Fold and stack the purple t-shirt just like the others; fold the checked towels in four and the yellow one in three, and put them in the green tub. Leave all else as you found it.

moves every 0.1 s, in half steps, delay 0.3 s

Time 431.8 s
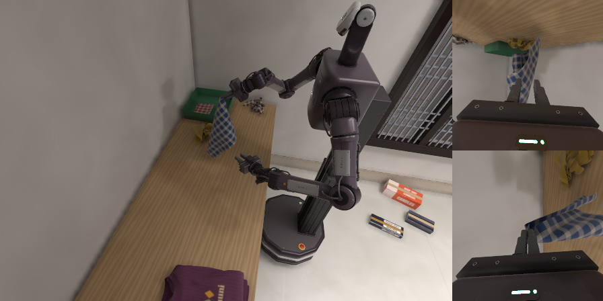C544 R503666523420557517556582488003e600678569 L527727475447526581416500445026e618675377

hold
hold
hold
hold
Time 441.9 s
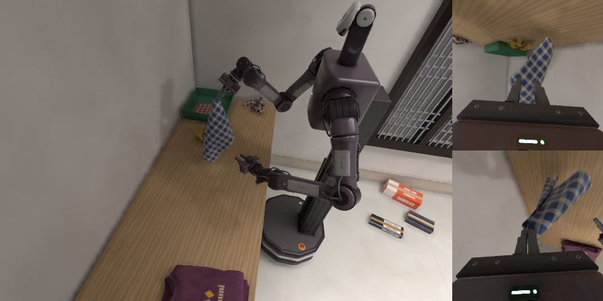C544 R496664519434573483573557463003e590680540 L527727475447526581416500445026e618675377

R500478520529508522500
R500478520527506523500
R500476515527506523500e498478566
R502478510527506521500e489458585
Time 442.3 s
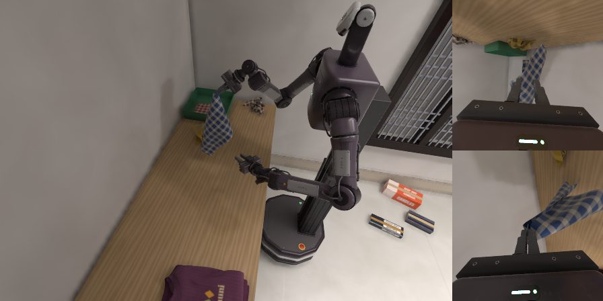C544 R495659524422563502560576474003e591679552 L527727475447526581416500445026e618675377

R502482510523502518500
R503484503517494514500
R503486492509482507500
R503486488502472499500
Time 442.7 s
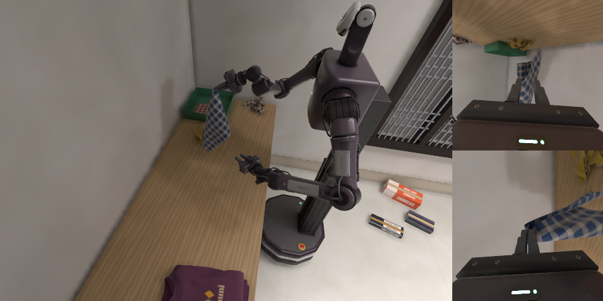C544 R494655527413547518545588489003e589672567 L526727475447526581416500445026e618675377

R505488491499468498500
R507492495497468499500e566552334
R504498500497478499500e539520387
R503500503e514504472
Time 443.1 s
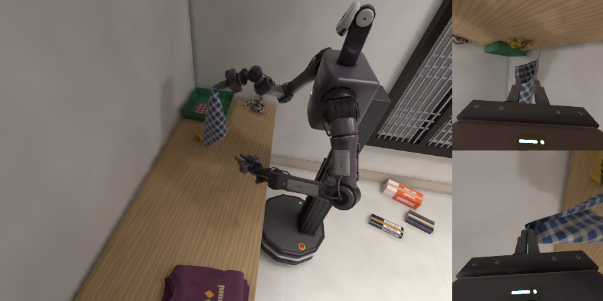C544 R494652526410543506544590501003e603687547 L527727475447526581416500445026e619675377

R502500504500498500500e501500523
Re496500537
Re495498533
Re492496532
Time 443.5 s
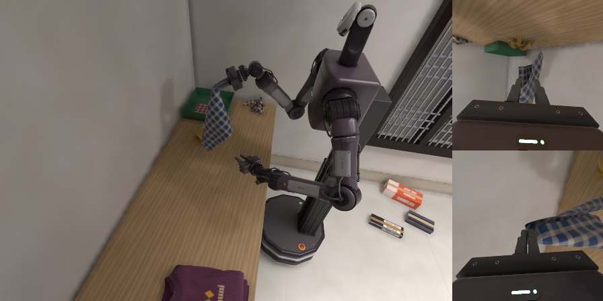C544 R494652525410544494544590505003e608690537 L526727474447526581416500445026e618675377

Re490492533
Re490490533
Re488490533
Re485488535
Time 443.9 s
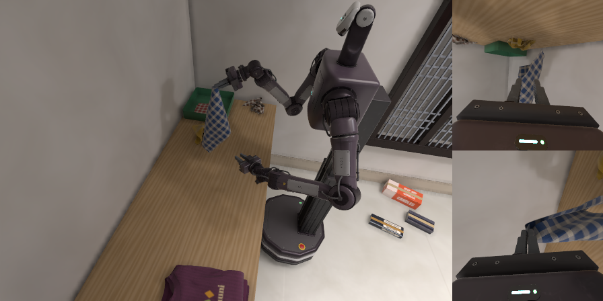C544 R494652525411544494544590505003e607689545 L527727475447526581416500445026e618675377

Re483484536
Re480480539
Re480478544
Re479472546
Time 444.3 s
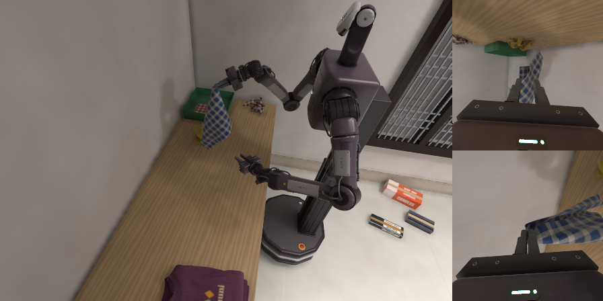C544 R494652525410544494544590505003e605686554 L526727475447526581416500445026e618675377

Re478466551
Re478460555
R503498501e478454560
Re479446562
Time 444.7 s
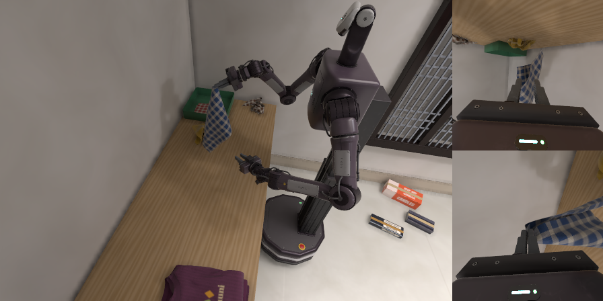C544 R494652525410544494544590505003e600680566 L527727475447526581416500445026e618675377

Re481440563
Re482434560
Re485430557
R504498500500496500500e491430550
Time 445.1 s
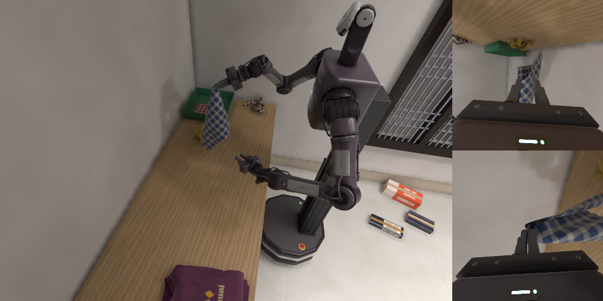C544 R494652525410544494544590505003e596669580 L526727475447526581416500445026e618675377

R505494496499484498500e500448541
R506490489498468494500
R507490486496462495500
R507490486497462497500
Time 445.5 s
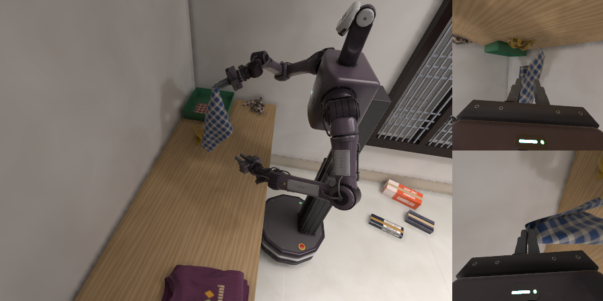C544 R494652525411544492544590507003e595655591 L527727475447526581416500445026e618675377

R509490485498462496500
R509490485498464494500
R508492483496464495500
R509492481496462495500
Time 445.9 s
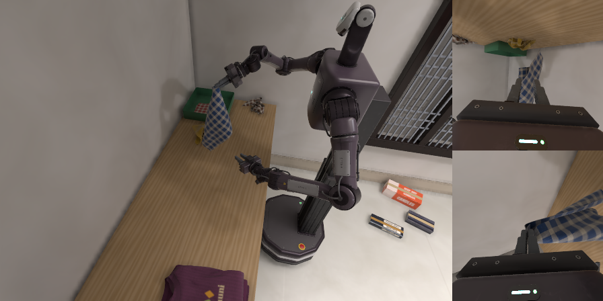C544 R495650522418547467544588517003e597653594 L527727475447526581416500445026e618675377

R512492482498464496500
R512492482498464496500
R513492479496462495500
R512492477496462495500e473472492
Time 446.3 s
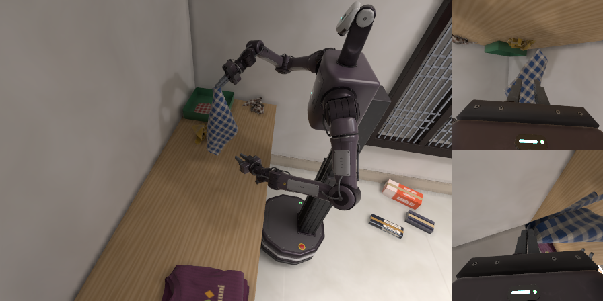C544 R496649518433549444541587527003e596650594 L527727475447526581416500445026e618675377

R512494477498464496500
R514494477498464496500
R515496474498464494500e462464484
R515496474498464494500e464450487
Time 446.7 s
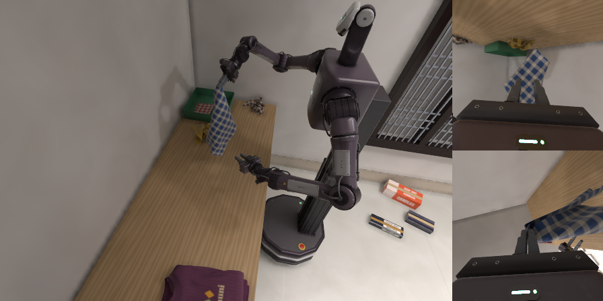C544 R498647514453549427535587536003e590645593 L527727475447526581416500445026e618675377

R515496478498468496500e468450487
R514496481498472496500e469452485
R510498487499480498500e477462486
R506498493499488498500e486476488
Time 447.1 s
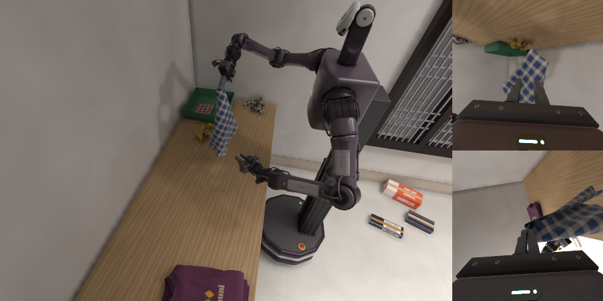C544 R501647508476549416527586543003e583636590 L526727475447526581416500445026e619675377

R505498496e490488491
Re496494495
R504498500
hold
